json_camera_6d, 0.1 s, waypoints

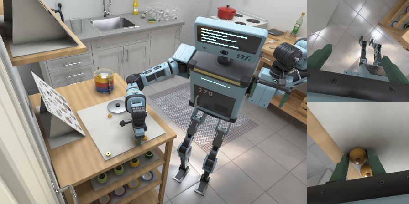R -89 220 1251, -6 79 61, -28 -60 75, 42. L 481 -12 930, -6 79 61, -85 -37 39, 110. Base. Camera 970, 6 -79 -62
{"right": {"position": [-0.089, 0.220, 1.251], "rotation": [-0.960, 0.128, -0.251, -0.276, -0.603, 0.748], "gripper": 0.042}, "left": {"position": [0.481, -0.012, 0.930], "rotation": [-0.530, 0.496, -0.687, -0.845, -0.368, 0.387], "gripper": 0.110}, "base": [0.000, 0.000, 0.000]}

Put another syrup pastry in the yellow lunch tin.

{"right": {"position": [-0.090, 0.220, 1.250], "rotation": [-0.961, 0.117, -0.250, -0.268, -0.606, 0.749], "gripper": 0.035}, "left": {"position": [0.481, -0.012, 0.930], "rotation": [-0.531, 0.497, -0.686, -0.846, -0.367, 0.388], "gripper": 0.110}, "base": [0.000, 0.000, 0.000]}
